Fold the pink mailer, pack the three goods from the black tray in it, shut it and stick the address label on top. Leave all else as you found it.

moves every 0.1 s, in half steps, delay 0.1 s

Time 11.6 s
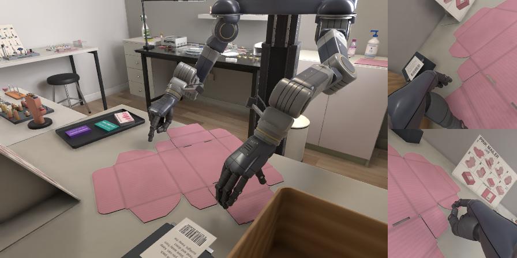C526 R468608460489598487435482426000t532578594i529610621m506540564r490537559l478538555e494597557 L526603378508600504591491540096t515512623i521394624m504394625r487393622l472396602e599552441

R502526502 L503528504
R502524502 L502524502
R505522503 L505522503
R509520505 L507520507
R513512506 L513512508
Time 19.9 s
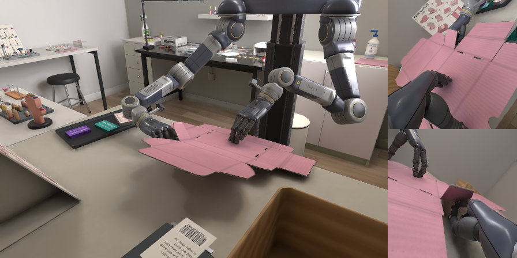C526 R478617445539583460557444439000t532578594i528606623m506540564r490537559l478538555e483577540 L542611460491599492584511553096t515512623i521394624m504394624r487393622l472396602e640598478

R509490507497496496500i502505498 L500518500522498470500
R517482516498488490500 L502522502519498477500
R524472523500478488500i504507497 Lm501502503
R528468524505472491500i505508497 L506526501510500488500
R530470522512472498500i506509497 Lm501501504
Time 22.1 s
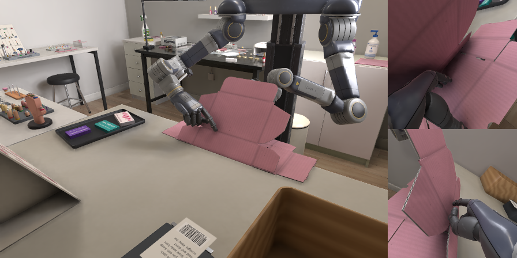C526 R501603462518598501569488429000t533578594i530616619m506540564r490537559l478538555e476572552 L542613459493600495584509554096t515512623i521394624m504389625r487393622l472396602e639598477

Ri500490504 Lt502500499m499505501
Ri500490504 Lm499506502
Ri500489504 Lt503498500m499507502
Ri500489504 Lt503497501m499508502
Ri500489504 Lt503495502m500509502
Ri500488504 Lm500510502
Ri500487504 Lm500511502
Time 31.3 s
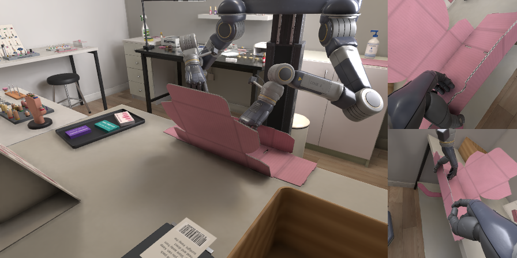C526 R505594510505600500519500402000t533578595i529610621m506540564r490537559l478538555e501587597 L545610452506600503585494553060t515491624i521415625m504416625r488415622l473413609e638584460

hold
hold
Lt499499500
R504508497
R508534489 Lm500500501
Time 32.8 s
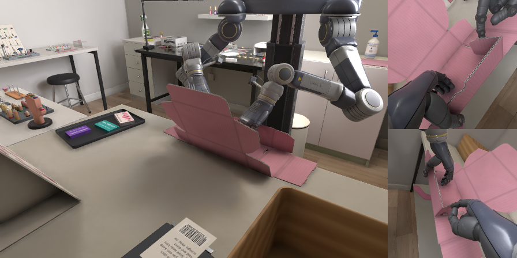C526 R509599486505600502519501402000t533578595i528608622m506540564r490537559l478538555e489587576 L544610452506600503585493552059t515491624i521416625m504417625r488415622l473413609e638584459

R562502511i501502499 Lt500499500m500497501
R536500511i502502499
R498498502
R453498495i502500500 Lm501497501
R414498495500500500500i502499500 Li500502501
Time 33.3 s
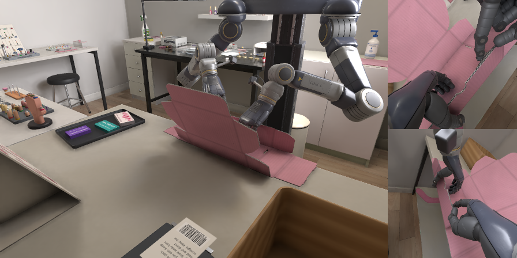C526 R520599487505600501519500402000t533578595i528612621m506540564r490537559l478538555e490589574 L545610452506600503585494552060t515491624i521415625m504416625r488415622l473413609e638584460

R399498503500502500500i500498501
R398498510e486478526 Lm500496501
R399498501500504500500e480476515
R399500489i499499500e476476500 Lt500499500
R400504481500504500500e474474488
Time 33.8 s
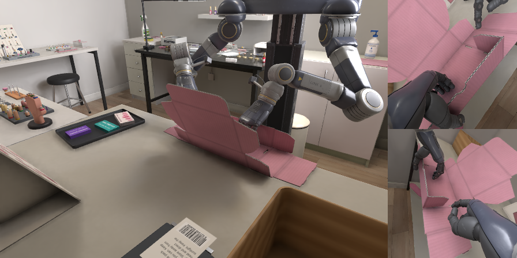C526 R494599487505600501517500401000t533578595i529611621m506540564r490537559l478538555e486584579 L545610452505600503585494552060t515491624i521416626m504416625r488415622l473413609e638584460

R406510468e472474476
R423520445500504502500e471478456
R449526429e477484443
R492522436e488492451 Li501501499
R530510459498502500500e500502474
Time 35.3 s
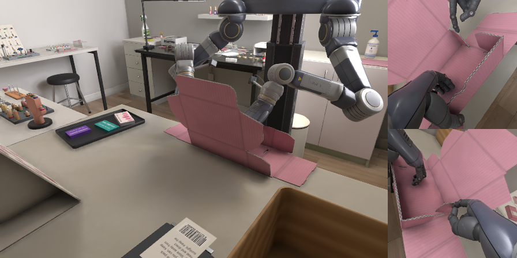C526 R497598472505600500499500400000t533578595i528609622m506540564r490537559l478538555e482581566 L544610452506600503585493552060t515491624i521417625m504415625r488415622l473413609e638584460

R510534448 Lt499499500i500499500m500499501
R501532453
R498518474
R501502504
R504484542i500501499
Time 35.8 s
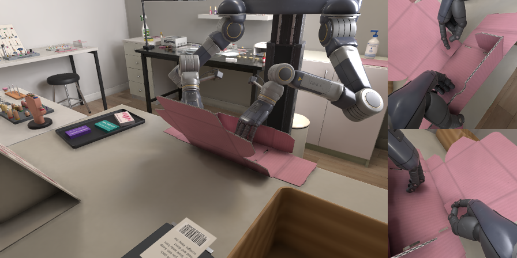C526 R500605460505600500499500400000t533578595i530609622m506540564r490537559l478538555e483582557 L544610452505600503585494552059t515490624i521417625m504415625r488415622l473413609e638584460

R500476567i500501499e504506554 Lm501499501
R485480571498496502500e506506566 Li499498500
R470488565494492503500i499500500e515510569 Lt500500501
R466490556489486506500
R466492556485482506500 Lm500500501
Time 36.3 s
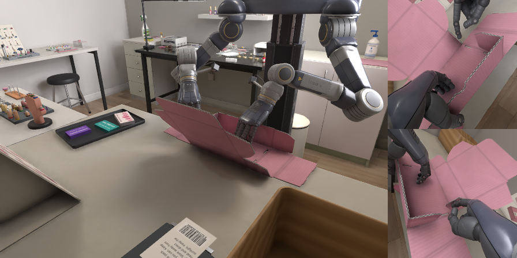C526 R497601475504600498502497400000t533578595i530611621m506540564r490537559l478538555e485584572 L545610452506600503585494552060t514490624i521416625m504415625r488415622l473413609e638584460

R467504576480480503500 Lt501500500i500498500
R473516587480484499500
R487514563484490498500
R501512532490496498500e559526517 Lm501501501
R505514521493498497500e555528502
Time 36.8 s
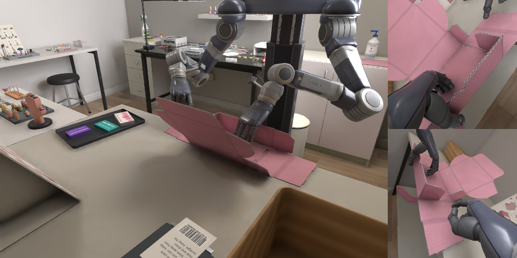C526 R489602493503598480517480403000t533578595i529610621m506540564r490537559l478538555e504592592 L545610452506600503585493552061t515491625i521416625m504415625r488415622l473413609e638584459

R505510519494498499500e559530491 Lt500499499
R499504518492498501500e585550444
R501508522492500499500e613564395 Lm500501501
R510518525493500497500e604544403
R510518525493498497500e573520436
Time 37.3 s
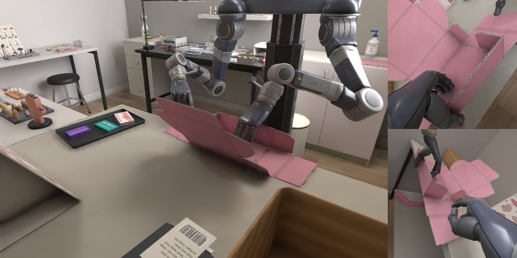C526 R490605498504596472518471406000t533578595i529610621m506540564r490537559l478538555e527604580 L544610452506600503585494552060t515490624i521416625m504415625r488415622l473413609e638584459

R506520540488498498500e576510428
R509528559479498495500e585502410
R514534563477496493500
R510524539487496496500
R502508514 Lt500500501m500502501
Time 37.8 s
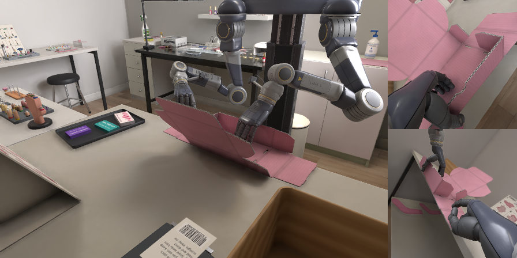C526 R493612510509590457518456412000t533578595i529610621m506540564r490537559l478538555e549607558 L544610452506600503585494552060t515490624i521415625m504415625r488415622l473413609e638584459

hold
R500498500500500500500 Lt499500501
hold
Li501499500m499502501
R503506506
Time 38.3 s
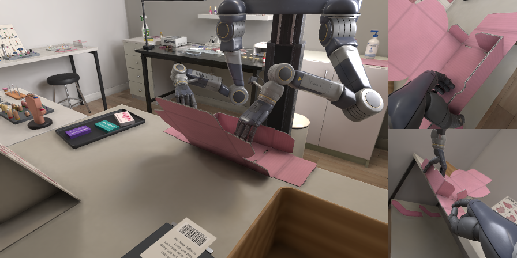C526 R493612511509589455518454413000t533578595i529610621m506540564r490537559l478538555e549607557 L544610452506600503585494552061t515491625i521415625m504415625r488415622l473413609e638584459

R510532525488500498500 Li501500500
R518560538475502494500e536490470 Lt500499499
R513568520475502494500e527494492
R501560492481500497500e508500513 Lt501499499i500501500
R483536468
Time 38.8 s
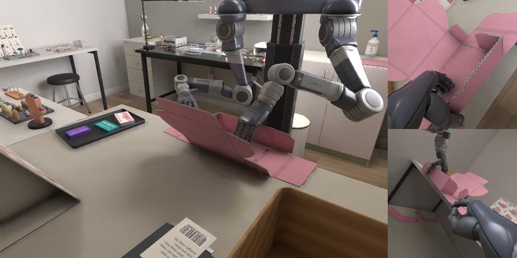C526 R495623516511581443516442420000t533578595i529610621m506540564r490537559l478538555e555605553 L544610452505600503585494552060t515491624i522415625m504415625r488415622l473413609e638584459

R473508458 Li499501500
R483476468504496501500
R499450480507492503500
R505440481513488504500 Lm501502500
R506442475521484505500 Lt500500501
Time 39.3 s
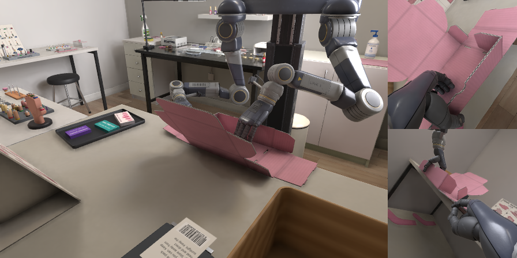C526 R492622508513581442519441421000t533578595i529609622m506540564r490537559l478538555e551606559 L544610452506600503585494552060t515490624i521415625m503416625r488415622l473413609e638584459

R507448469523482507500
R507454465524480509500i500503499
R506460463522478511500 Li501502500m501501501
R508464458522476509500i500504499 Li501503500
R507470456520476509500i500505499 Lt499500500i501504501
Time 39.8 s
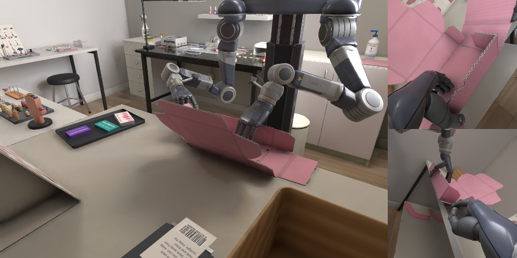C526 R493609500516592464538461416000t533578595i529607622m506540564r490537559l478538555e532607568 L544610452506600503585494553061t515491625i520413625m504416625r488415622l473413609e638584459

R505476455518476511500i500505498e394470506
R505478453518476511500
R505480453516474512500i499503498 Li501503500
R509484456514474512500i499503499
R512488462512476512500 Li501504499m500499500
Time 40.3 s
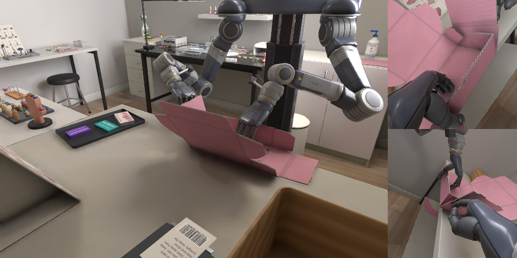C526 R494603488512598486561481423000t533578595i529610621m506540564r490537559l478538555e503598568 L544610452505600503585494553060t515491625i520415626m504417626r488415622l473413609e638584459

R509492478507484507500 Lt500500499
Li501503500
Lt500499499
Lm500499501
Ri501502499
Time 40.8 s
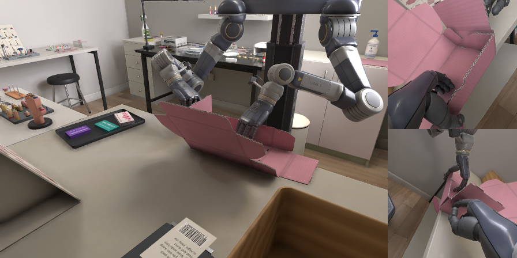C526 R496601483508599493571489430000t533578595i528611621m506540564r490537559l478538555e494593562 L544610452506600503585493553059t515491624i521417625m504416625r488415622l473413609e638584459

Ri501499500 Lm500499501
Rt499493508i499499501m500499504r500500501 Lt499500501m500498501
Rt497473523i497498502m500500523r500495511l501497505 Li501501501
Rt490438532i496495503m499526553r499509546l501497526
Rt486428523i496497502m499559555r496546562l498520549
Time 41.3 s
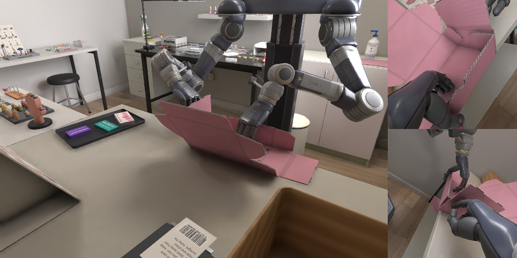C526 R496601483508599493571489430000t532571603i527608623m506538570r490536561l478537556e494593562 L545610452506600503585494553059t515491624i521417625m504416625r488415622l473413609e638584460

Rt486436507i497499500m499558537r498571549l493560545 Li501500500
Rt490461496i497502499m499539510r498562519l493567522
Ri497502499m500516500l497548499 Lt501500500
Rm500516499r500511498l500516495
Rm500515499l501505498
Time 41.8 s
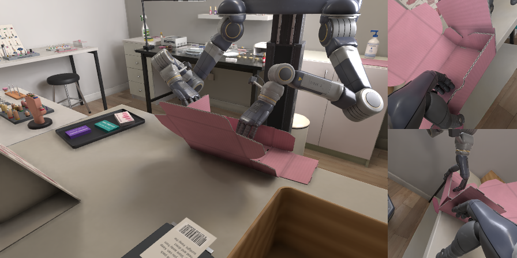C526 R496601483508599493571489430094t516490624i522602625m504598626r487603622l472598605e494593562 L545610452505600503585494553059t514491625i521417626m504416625r488415622l473413609e638584460

R500498498t500507501i500499500m500500499r500497500l500499500 Lm500498501
R495484479497488496500t500517501i500490500m500489499r500489500l500493503 Li500499500
R488466459493478493500t500517501m500487500r500489500
R489460467491484491500t499512500i500493499m500488500r500489500
R494464487490494489500i500493499m500495500r500490500l500493503
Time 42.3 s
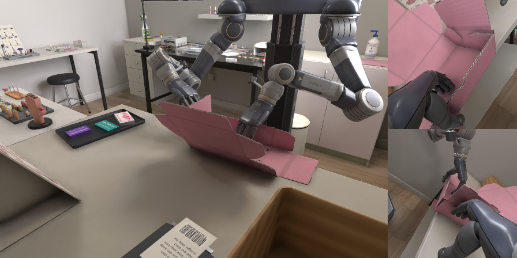C526 R494597479511599491576486437077t515502624i521593626m504596625r487597622l472596606e490589558 L545610452506600503585494553060t515491625i521416625m504416625r488415622l473413609e638584460

R503468493490498489500t500502500i500496500m500495500r500496500 Lm501497501
R511468490492500489500i500496500m500496500r500496500
R514470488492502489500m500496500 Lt500499500i500499500
R514472486490500489500
R523484480493500491500
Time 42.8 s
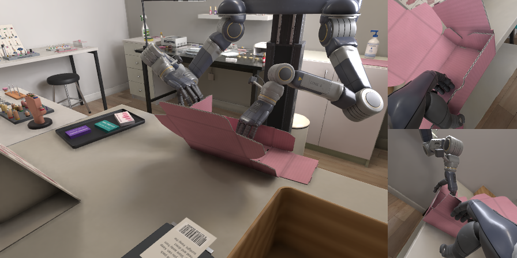C526 R495588475522596483575473440064t515507624i521587625m504586625r487588622l472589609e488587555 L545610452506600503585493553060t515491625i521416625m504416625r488415622l473413609e638584460

R532498473493500491500e509506493 Li500498500
R536508472495500493500m499501500
R537510476497500496500
R535514478m500501500 Lt499499500
R531516481501500504500
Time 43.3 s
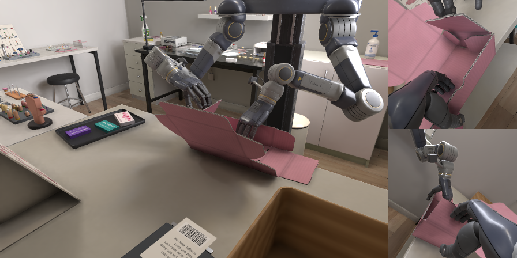C526 R504587468529593478573464442062t515507624i521583625m504585625r487587622l472589609e490588552 L545610452506600503585493553060t515491625i521416625m504416625r488415622l473413609e638584460

R524514484503500508500i501505500 Lt499499499m501497500
R519512489505500507500i501506500
R511510492505500505500i501506500
Ri500506500 Lt500501500
Lm500498501
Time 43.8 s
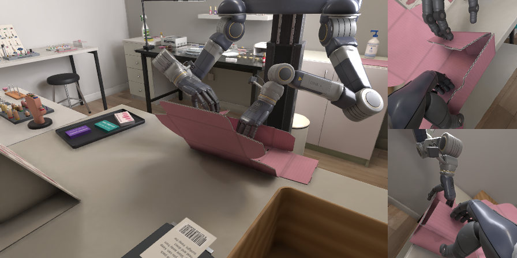C526 R509591464525595481575469441063t515507624i521585625m504586625r487587622l472589609e491589550 L545610452506600503585493552059t514490624i521416625m505415625r488415622l473413609e638584460

hold
L503508504
L500502502m500499501
L500490500
L503452504502498498500
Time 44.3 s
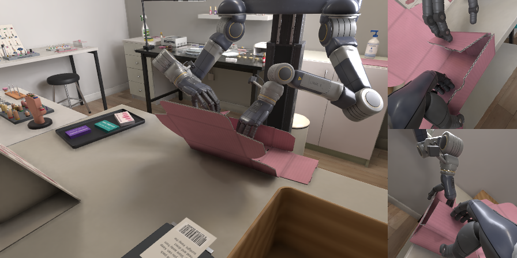C526 R509591464525595481575469441065t515507624i521588625m504586625r487587622l472589609e491589550 L545610452507600504585492552061t514491624i521415625m504414625r488415622l473413609e638584459

L505410507502494500500i500501500m499501500e472458462
Ri500499500 L498396500500488500500e461444455
L485400484498482502500m500502499e451442459
Ri500498500 L470416460495484505500
Ri500497500 L457430442493488507500
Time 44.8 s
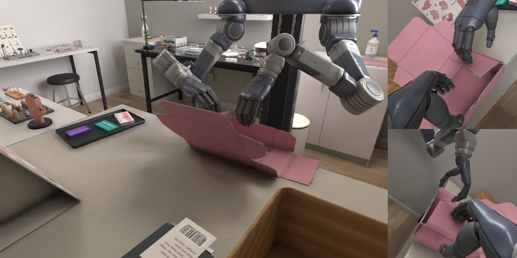C526 R509591464524595481575469441065t515507624i521589625m504586625r487587622l472589609e491589550 L542587450505600504579493561060t514491624i521415625m504415625r488415622l473413609e629573450

R502500502 L449436433491490509500
Ri500496500 L449438431490492512500
L449438433490492512500e467452485
L449438433490490512500e466450487
Ri500497500 L449438431490490512500e462450492
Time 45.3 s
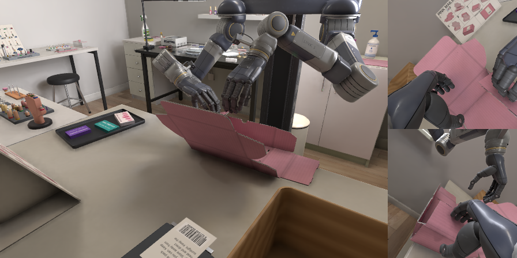C526 R509591464524595481575469441064t515507624i521587625m504586625r487587622l472589609e491589550 L528569431496600496573505568060t514491624i521415625m504416625r488415622l473413609e618560445

L449438431490492512500
L449442431489492510500
L449446431489492510500
Ri501498500 L446460423
L445478417
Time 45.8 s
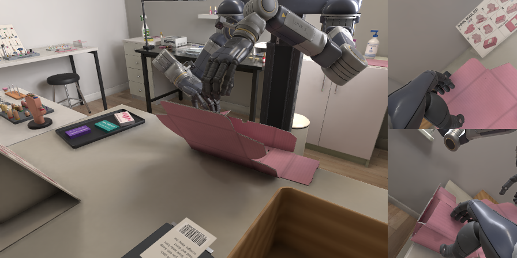C526 R509591464524595481575469441064t515507624i521586625m504586625r487587622l472589609e491589550 L512553411488599487567517572060t514491624i521415625m504416625r488415622l473413609e606546444

L457508434
L473534458
L491550481e499518504
L507554505e516532496
Ri499499501 L525524531502500500500
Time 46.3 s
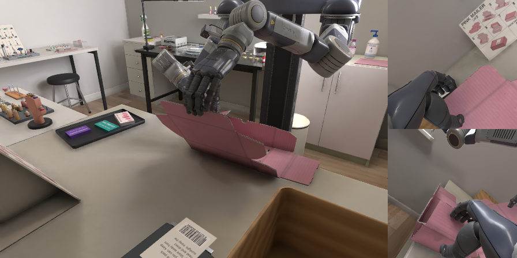C526 R509591464524595481575469441063t515507624i522585625m504586625r487587622l472589609e491589550 L504559398488598487567518572060t514491624i521415625m504416625r488415622l473413609e597541447

Ri499500501 L538484551505500495500
L544464560
L544464562502500498500
L546470562
L546474564e527500490
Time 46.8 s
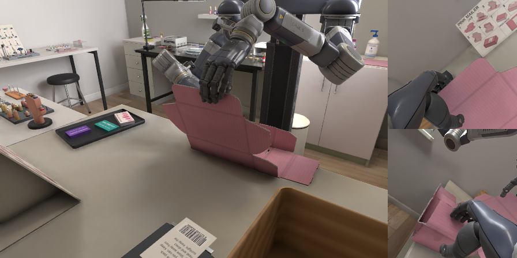C526 R509591464525595481575469441063t515507624i521586626m504586625r487587622l472589609e491589550 L514554412490599489567515573060t514491624i521415625m504416625r488415622l473413609e605546445

L547478566
Ri500500499 L547482568
Ri500501499 L547488568
L546492564
L531496542
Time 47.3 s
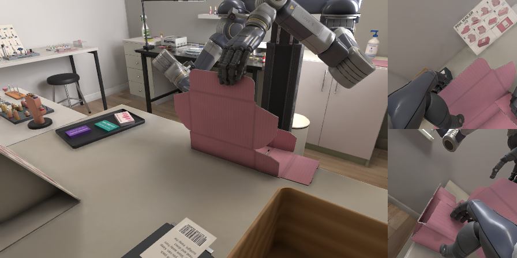C526 R509591464525595481575469441063t515507624i521585625m504586625r487587622l472589609e491589550 L526550430490599489567515573060t514491624i521415625m504416625r488415622l473413609e612548443

L513498516i500501500
Ri500501500
hold
hold
hold
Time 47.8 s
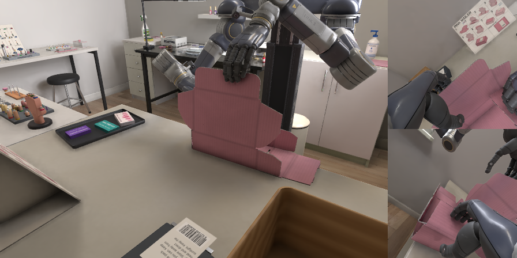C526 R509591464525595481575469441064t515507624i521586625m504586625r487587622l472589609e491589550 L528550434490599489567514573060t514491624i521415625m504416625r488415622l473413609e613549443

hold
Ri499502501 L500500500
hold
L502498500
hold
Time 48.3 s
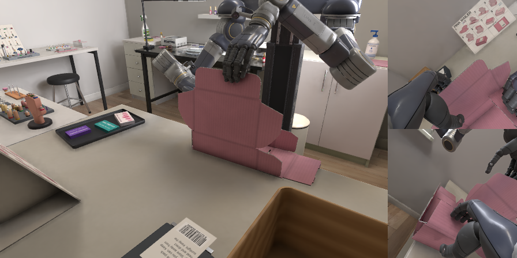C526 R509591464524595481575469441064t515507624i521587626m504586625r487587622l472589609e491589550 L528550434491599489567514573060t514491624i521415625m504416625r488415622l473413609e613549443

hold
hold
R504502499503500504500i501500499 L502492500t501491500i500508500m500507500r500508500l500508500
R506504497505500505500i501499499 L500480498t501487500i500512500m500512500r500512500l500512500e499480496
R506506497505500505500 L497458496t500487500i500499500m500512500r500512500l500512500
R506506499503500506500 L500442498t500490500i500495500m500511500r500510500l500510500
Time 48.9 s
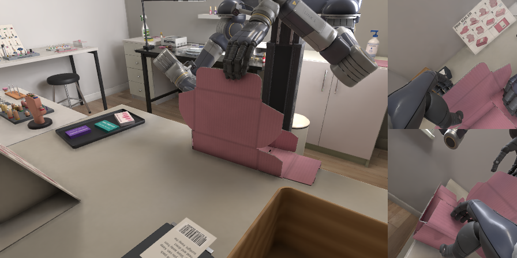C526 R509591464522596483575472441064t515507624i521587625m504586625r487587622l472589609e491589549 L528547433491599489567514573043t515482624i521423626m504424625r488424622l473423609e612547442

L513460518t500498500i500504500m500499500r500504500l500504500
L528488538t501489497i500515498m500501499r500502500
Ri500498500 L533500545t502477493i499523496m500504498r500501500l500501500
L531508546t500499501i500502500m500504500r500502500e517496495
Ri500498501m499501500 L520538552500500500500t499506503i500500502m500503501e523504494
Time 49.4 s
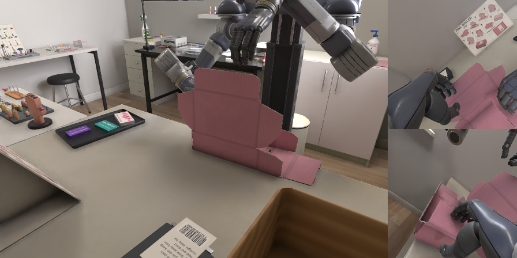C526 R509592464521596483576473440064t515507624i521587625m504586625r487587622l472589609e491588549 L533540440490599489567515573014t516463620i521436623m504431624r488431622l473429609e611543442

L509568555498498502500t500502502i500500501m500500501l500501500e512530502
L501582559498500502500t499505501i500501500e505548507
R502502500 L501584559498500502500
Rm501500500 L503584560496500503500
L503582560496500503500
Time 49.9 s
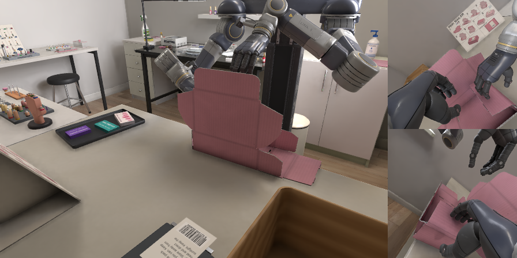C526 R509592463521596484576473440064t515507624i521586626m503587625r487587622l472589609e491588549 L534560456488598487566517573024t515472624i521433625m504432625r488432622l473430609e615551443

L501582559496500503500t500501500e497544517
L499580559496498503500e493540517
L494574564497496505500e474538526
Ri499499500 L485570571495492505500e454534531
L479568574493488505500e439530538
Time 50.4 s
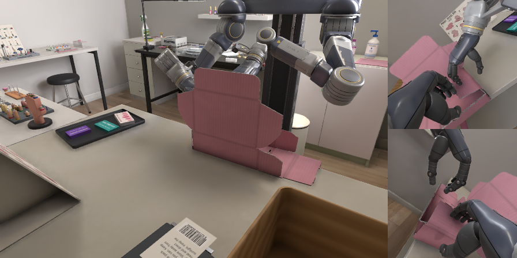C526 R510592463521596484576474440064t515507624i521586626m504587625r487587622l472589609e491588549 L533582473485597483564523574026t515474624i521433625m504432625r488432622l473430609e611563448

R502502502 L478566570493488507500e442530541
L488562542489494508500e475536534
L498554510487498510500e509534519
L494534487488500512500
L486512474487500510500
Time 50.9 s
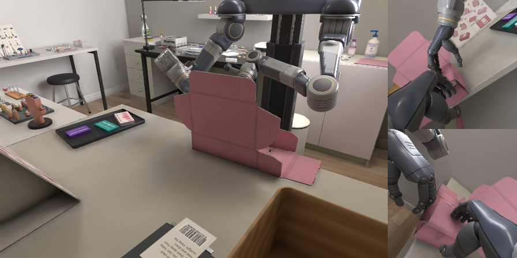C526 R510592464521596484576473441064t515507624i521586626m504587625r487587622l472589609e491588549 L529599484479594472556535575026t515474624i521433625m504432625r488432622l473430609e602572457

L489500481491500505500
L497500492
Ri501498499 Lm499499501
hold
Rt500505500i501496499m500496500r500496500l500496500
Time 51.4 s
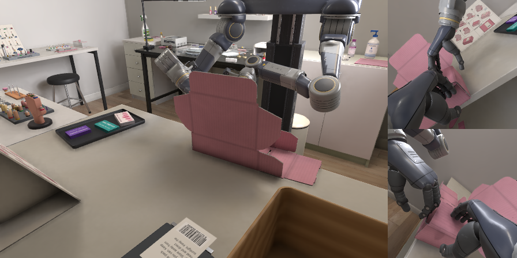C526 R510592463521596484576474440064t515507624i521586625m504587625r487587622l472589609e491588549 L526599480476591467555541573026t515474624i521433625m504433625r488432622l473430609e603572456

R508504497503498504500t500506500i500494500m500495500l500495500 L500500498500498500500m500499501
R511508492505496507500i500494500r500496500l500495500 L497500496500496500500
R511514492508496511500t500505500i500495501m500495500r500495500l500496500 L497500496
R511520492510498511500t499504500i500495500m500495500r500495500l500495500 L499502496
R507524483510498513500t499504500r500495500
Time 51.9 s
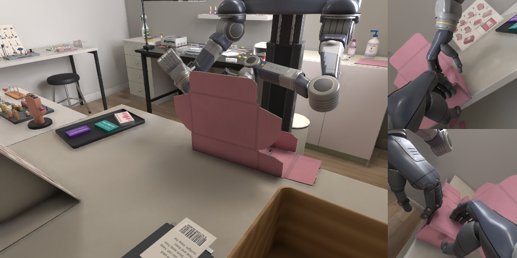C526 R511594462516598488579480441051t516514624i521579625m504581625r487581622l472582609e490587547 L526599479476591467554541574026t515474624i521433625m504433625r488432622l473430609e603572457

R504526475510496515500t500504500i500495500m500496500r500495500l500496500
R503530483511494517500m500496501r500494500l500495500
R503532493511492517500t500503500i500496500r500494500l500495500
R502532500508492513500t500504500i500502500m500502500r500494500l500495500
R500532502505490509500m500503500r500494500l500495500e495492495
